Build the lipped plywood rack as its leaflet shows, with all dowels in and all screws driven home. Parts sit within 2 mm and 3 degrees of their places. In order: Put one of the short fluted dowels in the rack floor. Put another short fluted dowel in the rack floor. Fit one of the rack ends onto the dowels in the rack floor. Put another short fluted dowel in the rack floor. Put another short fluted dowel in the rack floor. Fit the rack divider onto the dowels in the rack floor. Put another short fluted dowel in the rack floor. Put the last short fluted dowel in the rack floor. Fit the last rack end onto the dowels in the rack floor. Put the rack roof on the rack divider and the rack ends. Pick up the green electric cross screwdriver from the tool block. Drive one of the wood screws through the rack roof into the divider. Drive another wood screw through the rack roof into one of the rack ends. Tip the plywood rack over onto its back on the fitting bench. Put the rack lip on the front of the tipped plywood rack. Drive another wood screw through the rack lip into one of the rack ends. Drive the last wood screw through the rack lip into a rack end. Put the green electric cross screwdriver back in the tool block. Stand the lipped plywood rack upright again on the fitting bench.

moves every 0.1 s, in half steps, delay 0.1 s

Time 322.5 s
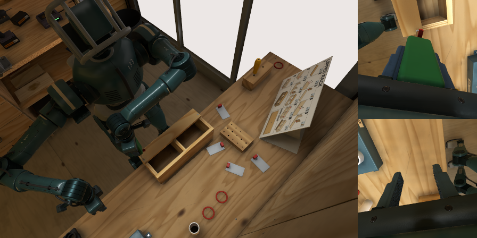C560 R402731293499600499433500574050e330686312 L436718343502600501524500403042e489656393

hold
L500528500
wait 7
L499514499
L499498499
L500482500
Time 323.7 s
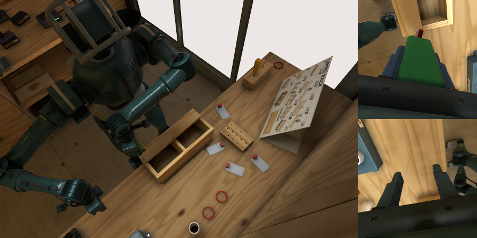C560 R402731293499600500433500574050e330686312 L436718343502600501524500403042e489656393

L500468500
L500462500
L500468500
L500482500
hold
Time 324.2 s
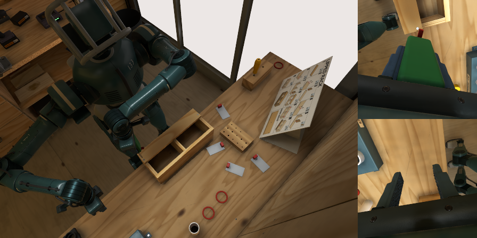C560 R402731293499600500433500574050e330686312 L436711343501600501522500402042e489653394

L500498500
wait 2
B499502500
B497506500
B495510500
B493515500
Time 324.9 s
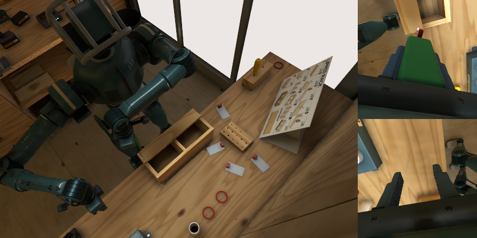C560 R403731294499600500433500574050e331686313 L436711344501600501522501403042e489653395

B491519499
B489522499
B487525499
B485528500
B484531499
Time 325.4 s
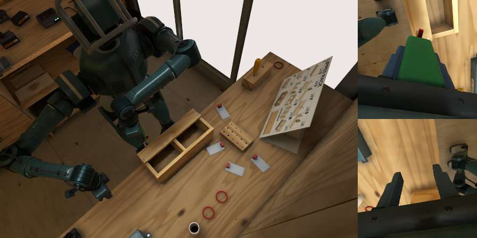C560 R407731306499600500433500574050e334686324 L441711356501600501522501402042e493653406

B483534499
B482536499
B482537499
B481537499
B481538499
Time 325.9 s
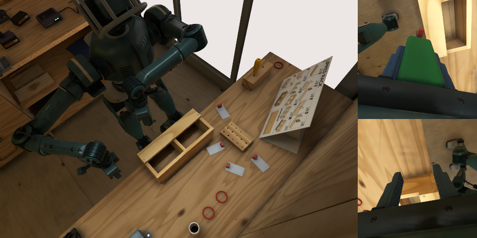C560 R414731326499600500433500575050e341686344 L448711376501600501522501402042e500653425

B481538499
B481538499
B481536500
B482535500
B484533499
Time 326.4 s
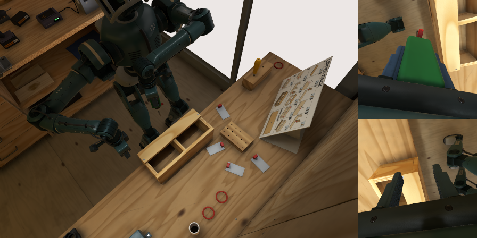C560 R421731348499600500434500575050e349686366 L456711398501600501521500402042e508653446

B485531499
B486528499
B487525499
B489522499
B491518500
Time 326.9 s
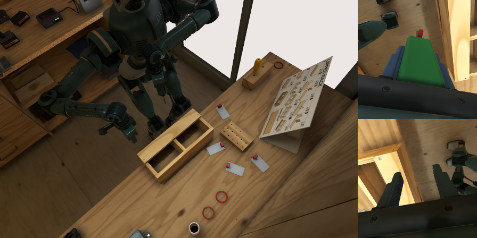C560 R427731364499600500434500575050e355686383 L461711414501600501521500402042e515653463

B493514500
B495509500
B497505500
hold
hold
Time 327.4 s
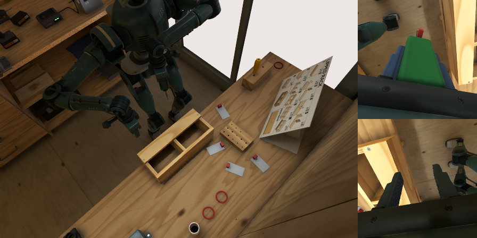C560 R429731370499600500434500575050e358686390 L464711420501600501521500402042e517653470

L516498512500492500500
L532496527500484500500
L554492544500472500500
L573490556500464500500
L588490567500456500500
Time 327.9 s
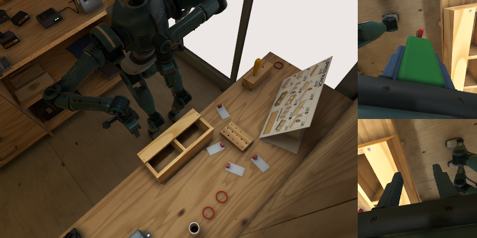C560 R429731370499600500434500575050e357686390 L472710426501600501536500407042e524651475

L597490575500452500500
L600490581500450500500e574488603
L600490581500448500500e566490612
L600490581500448500500e557498615
L601492579500450500500e549506618
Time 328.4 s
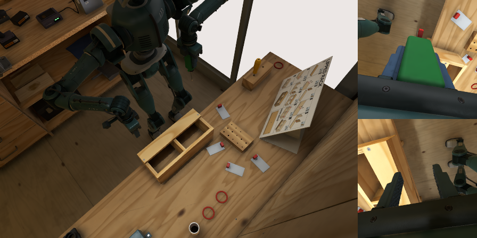C560 R429731370499600500434500575050e357686390 L498708447500600500574500432042e545648501

L604494576500450500500e540514619
L608498572501448499500e530522615
L612508562501448499500e523530605
L617516550500448500500e515536593
L619524542500448500500e509536579
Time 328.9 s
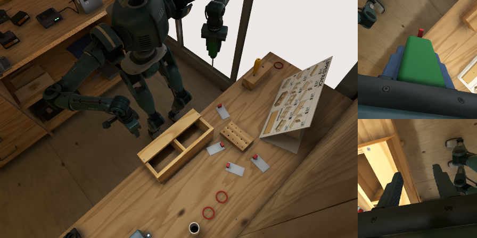C560 R429731370499600500434500575050e357686390 L527709465500600500596500474042e555653532

L620528537500450500500
L622530536501450499500
L622530536501448499500
L620530535500448500500
L620530535500450500500
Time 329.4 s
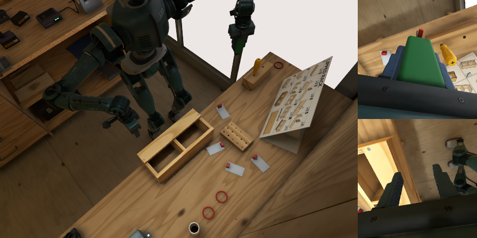C560 R429731370499600500434500575050e357686390 L559718475499600500598501521042e557664549

L620530535501450499500e499514516
L618528535500450497500e500508506
L605524531499456499500e503508497
L589520525500462500500
L566514517501472499500
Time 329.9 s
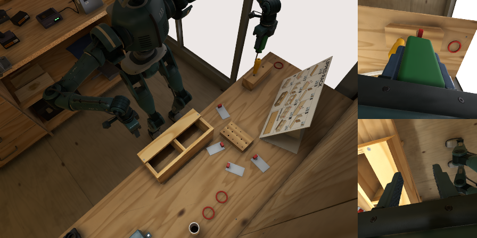C560 R429731370499600500434500575050e357686390 L588726484499600500579501561042e557668552

L542508511500484497500
L520502505500492497500
L507498501
hold
hold
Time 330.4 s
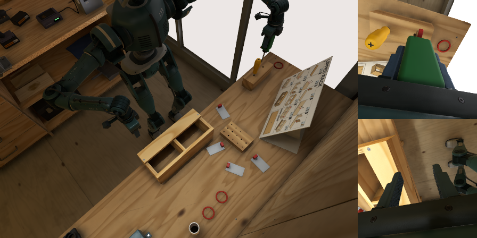C560 R429731370499600500434500575050e357686390 L596728486500600500572500570042e558669550

L508504488
L515510478
L515516478
L509516487
L503518494
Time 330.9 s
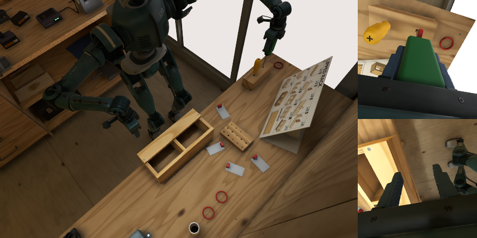C560 R429731370499600500434500575050e358686390 L599731482499600500572500570042e559670545

L501518499
L500524500
L500530500
L500538500
L500544500
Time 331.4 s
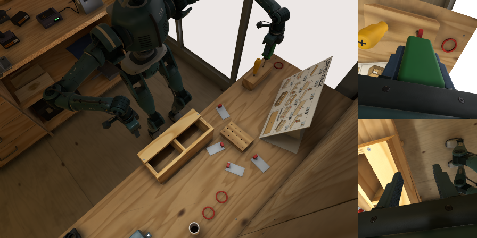C560 R429731370499600500434500575050e358686390 L599738482500600500572500570042e559672545

L500538500
L500530500
L500522500
L500516500
hold
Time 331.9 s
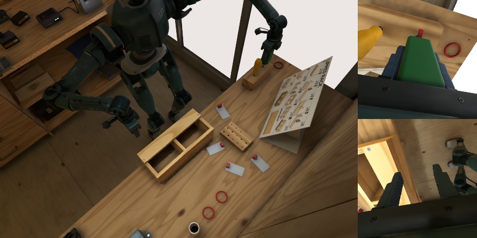C560 R429731370499600500434500575050e358686390 L599747482499600500572500570042e560675544

hold
hold
L499500499
hold
L500500500
hold
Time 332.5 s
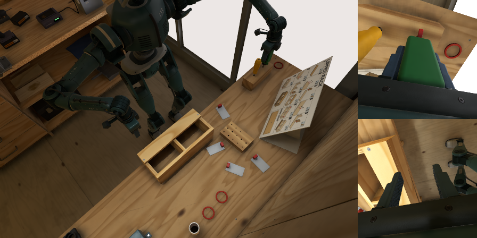C560 R429731370499600500434500575050e358686390 L599748482500600500572500570042e560676543

hold
L500502500500500500522
hold
hold
hold
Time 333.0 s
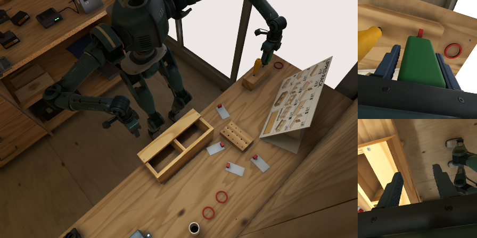C560 R429731370499600500434500575050e357686390 L599748482500600500572500570060e560676543

hold
hold
L500490500
L500470500
L500446500e496474504
L500428500
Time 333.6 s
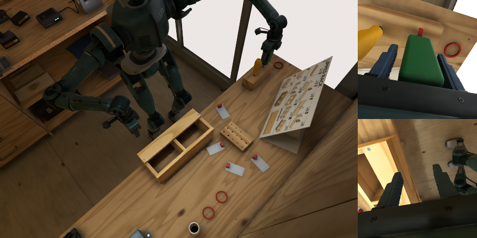C560 R429731370499600500434500575050e358686390 L599746482500600500572500570064e560675544

L497418500
L499416501
L499428501
L500446500
L500468500
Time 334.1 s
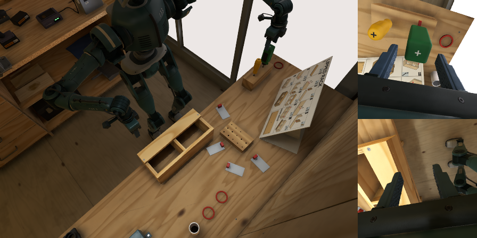C560 R429731370499600500434500575050e358686390 L599725482500600500572500570064e559668545

hold
hold
hold
hold
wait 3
R508502500500492500500
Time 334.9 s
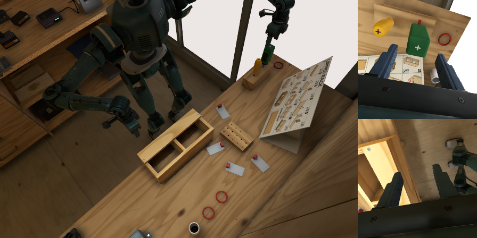C560 R429731370499600500434500575050e358686390 L599721482500600500572500570064e558667545

R517506499500484500500
R527512497500476500500
R535514494500466500500
R548518492500456500500
R558522493500446500500
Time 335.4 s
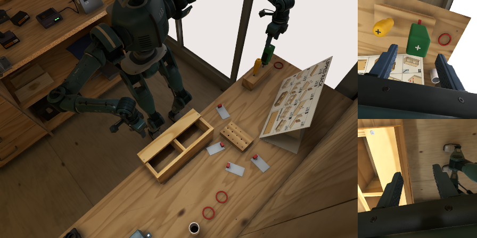C560 R436733369499600500419500559050e362687387 L599721482500600500572500570064e558667545

R566524493500438500500
R570526491500434500500
R573528491500432500500
R573530491500430500500
R573528491501430499500e566508487
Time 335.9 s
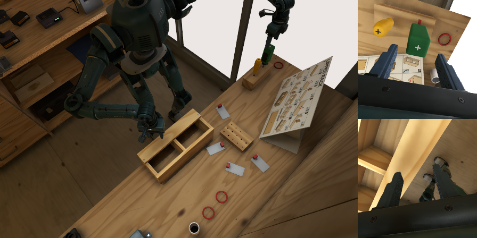C560 R456741367499600500400499496050e383693380 L599721482500600500572500570064e558667545

R570526491501432499500
R563524493500438500500
R556522495500446500500
R546518494499456499500
R537514496499466499500
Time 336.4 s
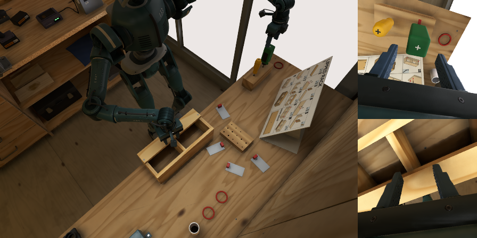C560 R472747365500600500415500448050e397694379 L599721482500600500572500570064e558667545

R527510497500476500500 L500500500
R517506499500484500500
R507502498
L500500500
hold
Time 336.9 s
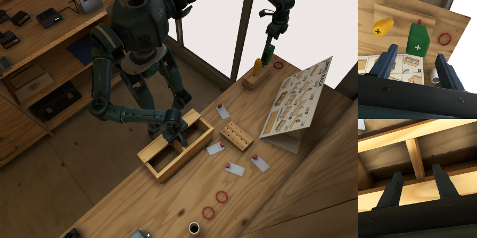C560 R477749364500600500425500434050e403695379 L599721482500600500572500570064e558667545

R500500500
R500504500
R504518498500498500500
R506536497500496500500
R504552498
R503560500
